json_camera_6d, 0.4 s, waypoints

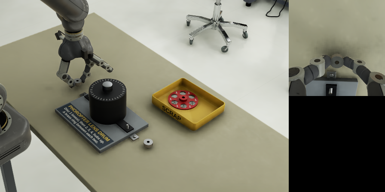R -235 -58 1683, -3 78 62, 76 -39 52, 22, tips 0 -24 176, 30 116 164, 0 22 178, -30 120 161. Camera 1043, 3 -78 -62
{"arm": {"position": [-0.235, -0.058, 1.683], "rotation": [-0.650, -0.488, 0.583, 0.760, -0.389, 0.521], "gripper": 0.022, "thumb": [0.000, -0.024, 0.176], "index": [0.030, 0.116, 0.164], "middle": [0.000, 0.022, 0.178], "ring": [-0.030, 0.120, 0.161]}}

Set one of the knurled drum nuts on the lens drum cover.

{"arm": {"position": [-0.214, -0.070, 1.634], "rotation": [-0.650, -0.487, 0.583, 0.759, -0.388, 0.522], "gripper": 0.007, "thumb": [0.000, -0.013, 0.172], "index": [0.030, 0.105, 0.172], "middle": [0.000, 0.004, 0.172], "ring": [-0.030, 0.107, 0.170]}}
